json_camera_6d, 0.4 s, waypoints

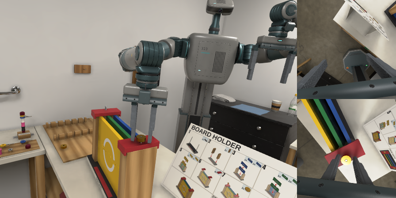R -23 122 589, -10 97 24, 99 11 -5, 42. L 494 -85 772, -10 97 24, -99 -11 4, 128. Base. Camera 551, 10 -97 -24
{"right": {"position": [-0.023, 0.122, 0.589], "rotation": [0.073, -0.235, 0.969, 0.992, 0.114, -0.047], "gripper": 0.042}, "left": {"position": [0.494, -0.085, 0.772], "rotation": [-0.063, 0.238, -0.969, -0.993, -0.109, 0.038], "gripper": 0.128}, "base": [0.000, 0.000, 0.000]}

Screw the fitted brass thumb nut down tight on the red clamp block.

{"right": {"position": [-0.023, 0.122, 0.588], "rotation": [0.125, -0.231, 0.965, 0.987, 0.126, -0.098], "gripper": 0.000}, "left": {"position": [0.494, -0.085, 0.772], "rotation": [-0.063, 0.236, -0.970, -0.993, -0.109, 0.038], "gripper": 0.128}, "base": [0.000, 0.000, 0.000]}
